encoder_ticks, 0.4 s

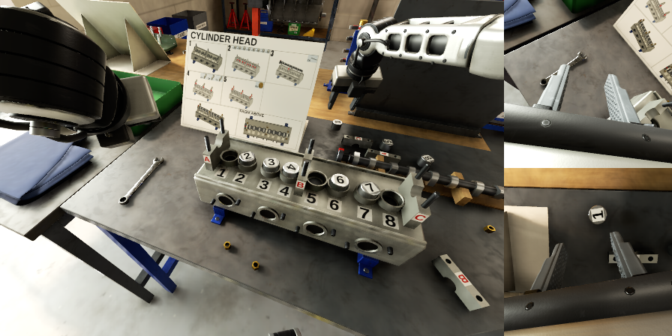R joints 103 37 -120 53 -78 61 29, 643 -373 111, 32 -9 -94, -26 -97 0, 55. L joints 126 35 -112 132 -115 87 112, 442 143 239, 74 19 -65, 26 -97 0, 45. Torso joints 379. Base. Head -9 46. Camera 119 -13 433, 68 -11 -72, -16 -99 0
3215,2472,681,2648,1165,2747,2376,55,3484,2446,776,3553,735,3042,3323,45,379,0,0,2048,1943,2572

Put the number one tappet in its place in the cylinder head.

3069,2374,737,2370,1225,2714,2208,55,3484,2445,776,3553,735,3043,3324,45,379,0,0,2048,1943,2572
